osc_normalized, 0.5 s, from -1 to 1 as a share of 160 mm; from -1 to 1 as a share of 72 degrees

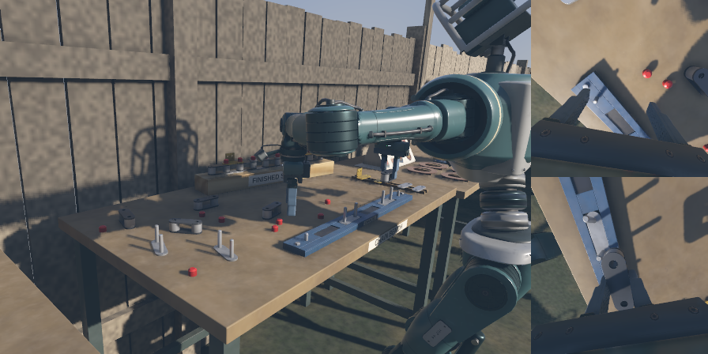R 346 -200 99, -1 -1 -100, 100 -1 -1, 30. L 381 327 98, 0 0 -100, 64 -77 0, 92. Base. Camera -195 1091 417, 64 -73 -25, -75 -66 3

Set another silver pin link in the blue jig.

[-0.003, -0.004, 0.003, 0.000, 0.000, 0.000, 0.99, 0.235, 0.775, -0.062, 0.001, 0.003, 0.326, -0.68, 0.000, 0.000, 0.000]
